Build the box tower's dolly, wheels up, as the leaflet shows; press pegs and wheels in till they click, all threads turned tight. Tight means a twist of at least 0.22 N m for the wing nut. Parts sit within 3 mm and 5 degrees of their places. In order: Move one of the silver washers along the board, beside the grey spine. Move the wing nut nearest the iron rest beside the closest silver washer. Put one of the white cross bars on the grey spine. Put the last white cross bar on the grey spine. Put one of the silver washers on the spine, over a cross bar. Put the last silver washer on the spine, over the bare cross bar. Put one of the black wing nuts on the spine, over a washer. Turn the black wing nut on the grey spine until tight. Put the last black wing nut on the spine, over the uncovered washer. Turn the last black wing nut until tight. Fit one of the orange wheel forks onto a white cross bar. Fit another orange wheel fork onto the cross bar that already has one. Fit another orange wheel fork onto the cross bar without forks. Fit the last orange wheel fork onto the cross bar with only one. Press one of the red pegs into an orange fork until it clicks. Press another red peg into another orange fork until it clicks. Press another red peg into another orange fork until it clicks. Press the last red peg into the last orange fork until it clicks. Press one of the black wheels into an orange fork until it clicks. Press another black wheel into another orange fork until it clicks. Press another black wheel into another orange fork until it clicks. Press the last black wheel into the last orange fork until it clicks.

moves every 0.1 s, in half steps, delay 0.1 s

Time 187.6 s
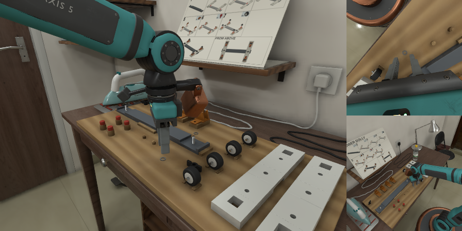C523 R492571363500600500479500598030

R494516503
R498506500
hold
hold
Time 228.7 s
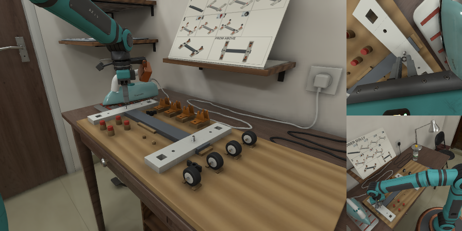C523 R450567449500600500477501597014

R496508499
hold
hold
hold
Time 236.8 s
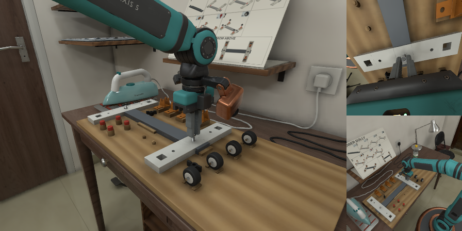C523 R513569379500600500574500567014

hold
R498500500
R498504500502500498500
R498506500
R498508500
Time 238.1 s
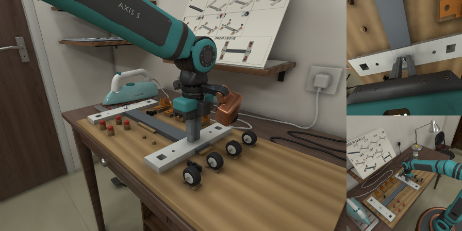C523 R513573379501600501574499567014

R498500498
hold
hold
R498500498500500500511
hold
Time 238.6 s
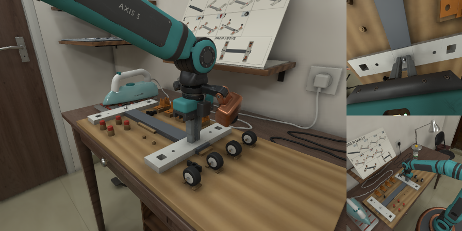C523 R513573379501600501574499567014

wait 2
R498498498
R498486498
R497472496500500500507
R499456482500498500500
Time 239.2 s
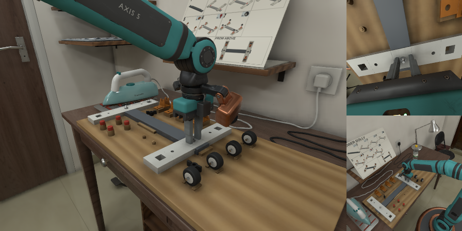C523 R513573379500600501574499567025

R497448462500496500500
R495458434500494500500
R493474412500490500500
R492488394500488500500
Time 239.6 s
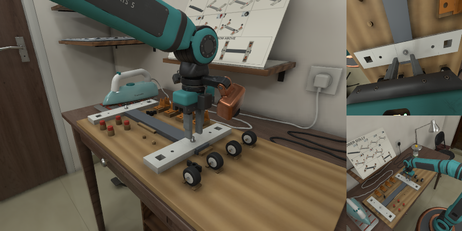C523 R512566373500600501573499569032

R490496386498488500500
R490504396498490500500
R492510416498492500500
R495518446
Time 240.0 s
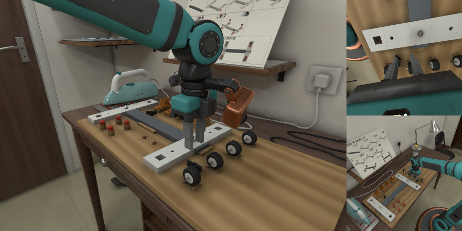C523 R511565358500600501569499572032

R497524470
R498520486
R499516494
hold
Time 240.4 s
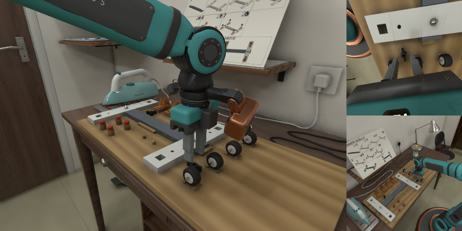C523 R511569352500600500567500574032

hold
hold
hold
R498512498
R498524498
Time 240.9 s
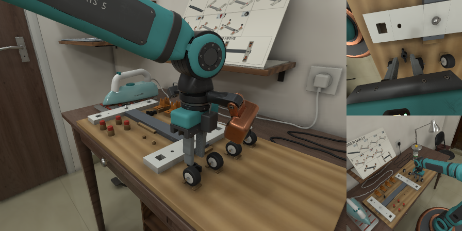C523 R511570351500600500567500574032

R498534500
R498534500
R498528500
R498520498
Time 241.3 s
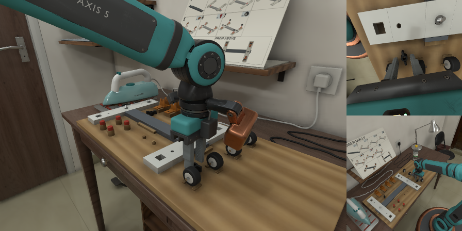C523 R511575351500600500567500574032

hold
hold
R500500500
R500498500500500498468
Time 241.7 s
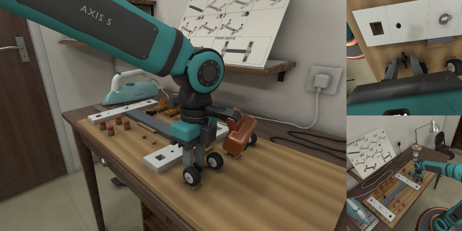C523 R511577351500600500567500574032

hold
hold
hold
hold
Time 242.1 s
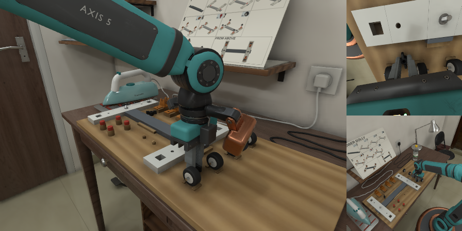C523 R511577351501600500567500574017

R498486500
R499472504500498500500
R499460518500490500500
R501456538500482500500
R501458565500470500500
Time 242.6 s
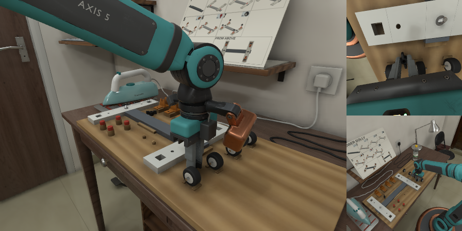C523 R511573353501600500566500575017

R503460589500460500500
R504462603500454502500
R504464607500452502500
R504472595502458502500
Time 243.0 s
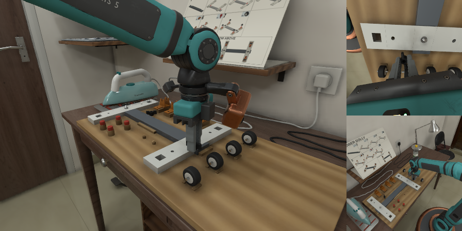C523 R512567366500600499549500587017

R503482577502466500500
R501498551502478500500
R499514527502486500500
R500518510
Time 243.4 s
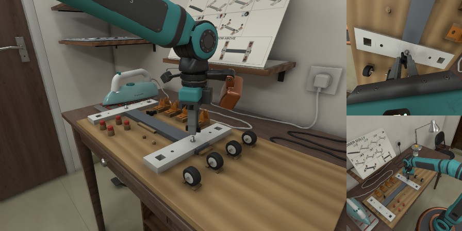C523 R512565377500600500533500594017

R498514502
R498508500
hold
hold
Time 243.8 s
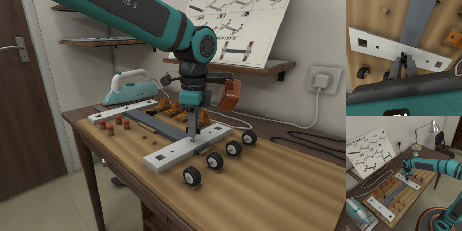C523 R512568378500600500530500595017

hold
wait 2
R500502498498500500500
R500506498
R500508498
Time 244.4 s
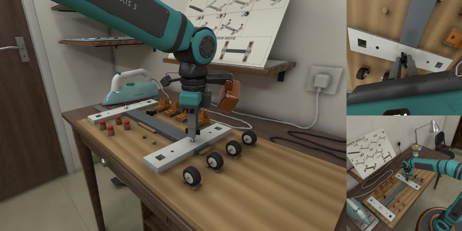C523 R512568378500600500530500595017

R500510500
R498510500
R498510500
R498510498
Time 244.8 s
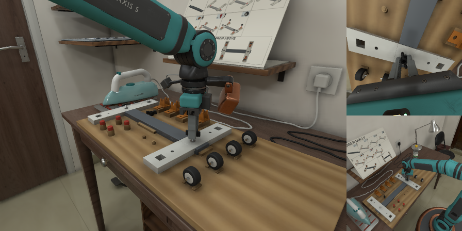C523 R513570379500600500530500595017

R498506498
hold
hold
hold
R500498498500500500513
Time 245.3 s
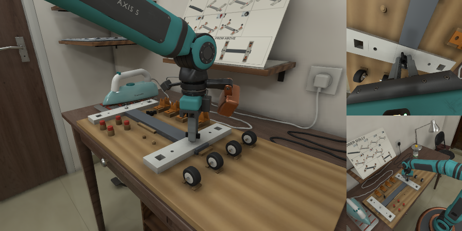C523 R512571379500600500530500595017

R501496496500500500535
R513494480
R524492461
R525492447
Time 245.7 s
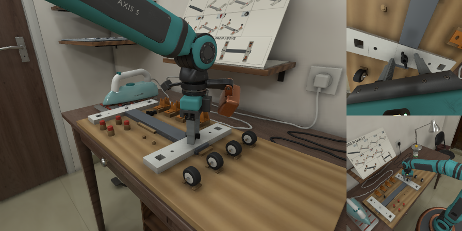C523 R513571377500600500530500595052

R518496442
R499498447
R478498455
R460498468
